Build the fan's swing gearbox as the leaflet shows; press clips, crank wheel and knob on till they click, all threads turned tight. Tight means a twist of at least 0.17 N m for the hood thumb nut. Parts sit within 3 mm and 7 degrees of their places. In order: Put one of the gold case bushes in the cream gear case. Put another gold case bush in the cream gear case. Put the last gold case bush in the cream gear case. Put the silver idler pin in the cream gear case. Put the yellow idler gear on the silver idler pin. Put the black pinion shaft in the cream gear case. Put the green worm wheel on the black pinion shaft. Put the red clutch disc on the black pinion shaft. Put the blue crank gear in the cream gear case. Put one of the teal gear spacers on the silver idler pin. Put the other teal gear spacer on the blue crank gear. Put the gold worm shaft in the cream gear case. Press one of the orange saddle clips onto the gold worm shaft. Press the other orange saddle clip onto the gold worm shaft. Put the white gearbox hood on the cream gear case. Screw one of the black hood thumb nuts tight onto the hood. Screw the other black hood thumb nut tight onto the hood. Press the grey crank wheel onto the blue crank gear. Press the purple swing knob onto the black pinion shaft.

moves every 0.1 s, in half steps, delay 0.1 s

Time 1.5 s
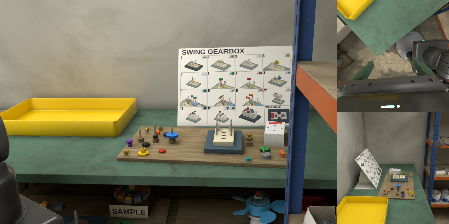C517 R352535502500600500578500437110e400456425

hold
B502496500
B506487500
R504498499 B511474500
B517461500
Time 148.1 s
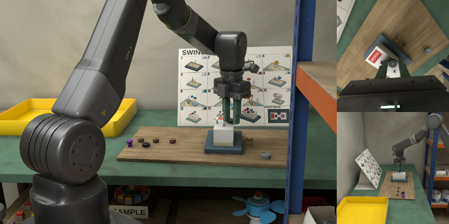C517 R541593527500600500576500435030e485481475

R498500499500380500500
R498498499500380500500
R499498498500378500500
R499498498500378500500
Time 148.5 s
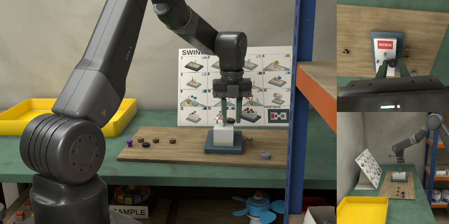C517 R540593527500600500598500519030e485481475

R501498498500380500500
R500498500500380500500
R498500499502380501500
R498500499502380501500
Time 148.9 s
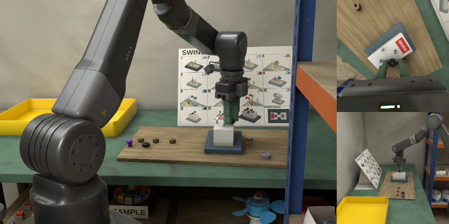C517 R540593528499600500546500589030e485482475

R499498498501380498500
R499498498501380498487
R499498498500380500500
R501498498500396500500
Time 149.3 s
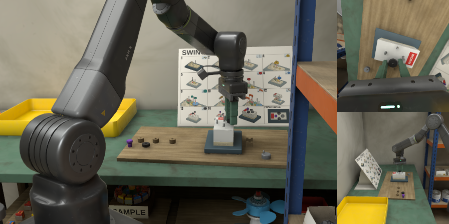C517 R540593527500600500460500592030e485481475

R501498498500478500500
R499498498500568500500
R499498498500612500500
R499498498500620500500
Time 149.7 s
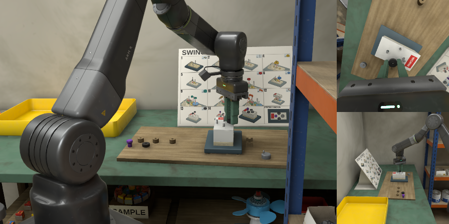C517 R541593527500600500485500599023e485481475

R499498498500620500493
R499498498500622500504
R498498499500622500500
R498498499500620500500
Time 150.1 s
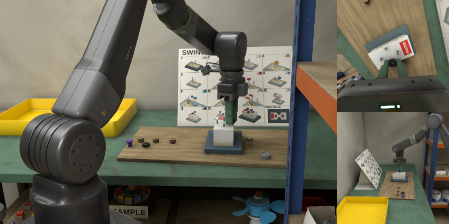C517 R540593527500600500568500573023e485481475

R500498500500620500500
R500498500500620500500
R500498500500620500500
R500498500500622500500
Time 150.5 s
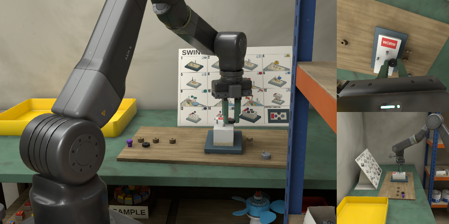C517 R540593527500600500600500493023e485481475

R500498500500622500500
R502498501500620500500
R502498501500620500500
R502498501501620498500
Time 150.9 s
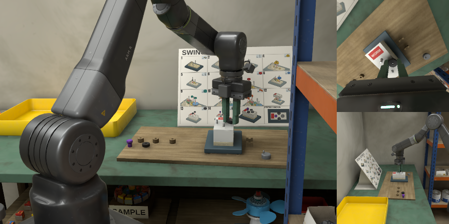C517 R540593527499600500557500418023e485482475

R502498499501620498500
R502498499501620498500
R502498499501622498500
R502498499500622500500
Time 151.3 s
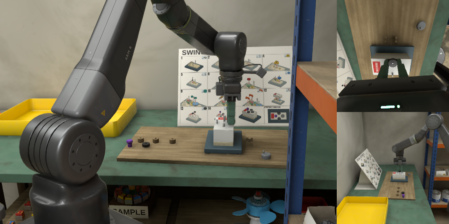C517 R540593528499600500471500404023e485481475

R502498499500620500500
R503498497498620499500
R503498497498620499500
R501498496498620499510
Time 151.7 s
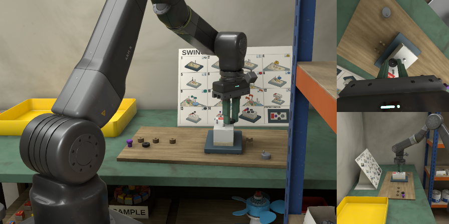C517 R540593528499600500407500463023e485482475

R501498496498622499507
R501498496498614499500
R501498496500570500500
R499498498500526500500
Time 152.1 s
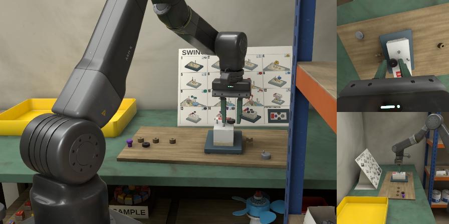C517 R541593527500600500407499536030e485481475

hold
hold
hold
hold
R501500498500450500500
